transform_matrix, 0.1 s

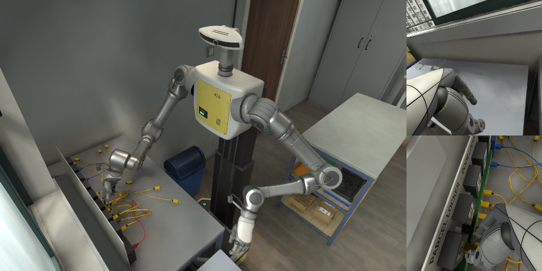R 650 -135 154, 49 53 -69, -3 -78 -62, 8, tips 16 34 134, 17 67 135, 7 49 68, -11 47 60. L 359 404 156, 21 -21 -96, -69 -72 0, 18, tips 15 -27 135, 16 -75 136, 7 -47 80, -11 -43 72. Base. Camera 845 701 1146, -55 -57 -61, -74 67 4
right matrix: 0.871 -0.027 0.490 0.650 -0.324 -0.782 0.533 -0.135 0.369 -0.623 -0.690 0.154; gripper: 0.008; thumb: 0.016 0.034 0.134; index: 0.017 0.067 0.135; middle: 0.007 0.049 0.068; ring: -0.011 0.047 0.060
left matrix: 0.689 -0.694 0.210 0.359 -0.663 -0.720 -0.206 0.404 0.294 0.003 -0.956 0.156; gripper: 0.018; thumb: 0.015 -0.027 0.135; index: 0.016 -0.075 0.136; middle: 0.007 -0.047 0.080; ring: -0.011 -0.043 0.072
base: 0.000 0.000 0.000

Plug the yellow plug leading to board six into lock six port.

right matrix: 0.891 0.003 0.453 0.623 -0.251 -0.830 0.498 -0.152 0.378 -0.558 -0.739 0.179; gripper: 0.015; thumb: 0.015 0.028 0.134; index: 0.017 0.073 0.136; middle: 0.007 0.048 0.071; ring: -0.011 0.045 0.065
left matrix: 0.742 -0.617 0.264 0.380 -0.580 -0.787 -0.209 0.416 0.337 0.002 -0.942 0.171; index: 0.016 -0.074 0.136; middle: 0.006 -0.047 0.081
